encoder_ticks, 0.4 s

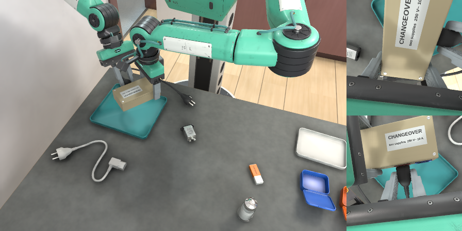R joints 102 40 -116 123 -106 44 -150, 511 -68 132, 24 41 -88, 86 -51 -1, 24. L joints 88 22 -97 109 85 -83 57, 493 12 120, 1 0 -100, -51 -86 0, 72. Torso joints 608. Camera 1025 367 745, -57 -29 -77, -45 89 0
3209,2501,730,3443,839,2549,336,24,3049,2296,950,3286,3013,1099,2691,72,608

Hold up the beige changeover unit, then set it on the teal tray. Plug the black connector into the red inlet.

3209,2500,732,3441,841,2546,334,0,3049,2298,953,3293,3009,1106,2698,62,608
